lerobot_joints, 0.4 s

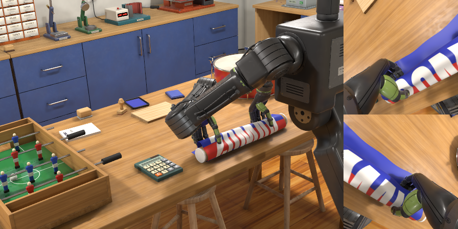R joints 40 35 -64 104 45 -89 58, 379 -126 33, -51 -1 -86, 86 2 -51, 55, tips 16 7 124, 21 77 125, 4 78 125, -12 77 122, -28 75 109. L joints 43 37 -64 105 48 -90 59, 388 142 48, -51 -1 -86, -86 -2 51, 44, tips 16 -12 124, 21 -71 125, 4 -72 125, -13 -69 122, -28 -79 109. Torso joints 457. Base. Camera -843 1207 851, 75 -54 -39, -60 -79 -6
{"right_j1.pos": 40.4, "right_j2.pos": 34.7, "right_j3.pos": -64.2, "right_j4.pos": 103.9, "right_j5.pos": 45.3, "right_j6.pos": -88.8, "right_j7.pos": 57.6, "right_grip.pos": 58, "right_thumb_x.pos": 16.2, "right_thumb_y.pos": 7.1, "right_thumb_z.pos": 124.0, "right_index_x.pos": 20.6, "right_index_y.pos": 77.3, "right_index_z.pos": 125.1, "right_middle_x.pos": 3.7, "right_middle_y.pos": 77.7, "right_middle_z.pos": 125.0, "right_ring_x.pos": -12.3, "right_ring_y.pos": 77.0, "right_ring_z.pos": 121.9, "right_little_x.pos": -27.6, "right_little_y.pos": 74.8, "right_little_z.pos": 109.1, "left_j1.pos": 42.7, "left_j2.pos": 36.9, "left_j3.pos": -63.9, "left_j4.pos": 104.7, "left_j5.pos": 47.6, "left_j6.pos": -90.1, "left_j7.pos": 59.2, "left_grip.pos": 46, "left_thumb_x.pos": 15.7, "left_thumb_y.pos": -12.4, "left_thumb_z.pos": 124.4, "left_index_x.pos": 20.8, "left_index_y.pos": -71.0, "left_index_z.pos": 125.2, "left_middle_x.pos": 4.0, "left_middle_y.pos": -71.6, "left_middle_z.pos": 124.9, "left_ring_x.pos": -12.5, "left_ring_y.pos": -69.4, "left_ring_z.pos": 121.9, "left_little_x.pos": -28.0, "left_little_y.pos": -79.1, "left_little_z.pos": 109.4, "t1.pos": 456.5, "forward.pos": 0.0, "left.pos": 0.0, "turn_left.pos": 0.0}

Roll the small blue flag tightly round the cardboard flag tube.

{"right_j1.pos": 40.4, "right_j2.pos": 34.7, "right_j3.pos": -64.2, "right_j4.pos": 104.0, "right_j5.pos": 45.6, "right_j6.pos": -89.1, "right_j7.pos": 57.6, "right_grip.pos": 42, "right_thumb_x.pos": 15.2, "right_thumb_y.pos": 15.1, "right_thumb_z.pos": 125.0, "right_index_x.pos": 20.6, "right_index_y.pos": 78.3, "right_index_z.pos": 126.1, "right_middle_x.pos": 3.7, "right_middle_y.pos": 80.7, "right_middle_z.pos": 126.0, "right_ring_x.pos": -12.3, "right_ring_y.pos": 82.0, "right_ring_z.pos": 121.9, "right_little_x.pos": -27.6, "right_little_y.pos": 78.8, "right_little_z.pos": 110.1, "left_j1.pos": 42.7, "left_j2.pos": 37.0, "left_j3.pos": -63.9, "left_j4.pos": 105.1, "left_j5.pos": 47.6, "left_j6.pos": -90.4, "left_j7.pos": 59.5, "left_grip.pos": 45, "left_thumb_x.pos": 14.7, "left_thumb_y.pos": -14.4, "left_thumb_z.pos": 124.4, "left_index_x.pos": 20.7, "left_index_y.pos": -76.8, "left_index_z.pos": 126.2, "left_middle_x.pos": 4.0, "left_middle_y.pos": -78.4, "left_middle_z.pos": 125.9, "left_ring_x.pos": -12.5, "left_ring_y.pos": -77.1, "left_ring_z.pos": 123.0, "left_little_x.pos": -28.0, "left_little_y.pos": -85.1, "left_little_z.pos": 109.4, "t1.pos": 456.3, "forward.pos": 0.1, "left.pos": 0.0, "turn_left.pos": 0.0}
